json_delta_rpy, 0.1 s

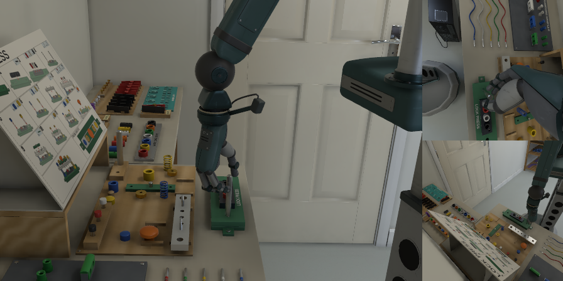R 94 456 107, 28 -53 -80, -37 70 -60, 22, tips 15 28 124, 24 66 125, 6 66 125. Base. Camera -768 759 558, 89 -27 -37, -28 -96 3

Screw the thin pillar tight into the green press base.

{"arm": {"position": {"x": 0.3, "y": -1.4, "z": -0.1}, "rotation": {"roll": 0.0, "pitch": 0.0, "yaw": 11.5}}}
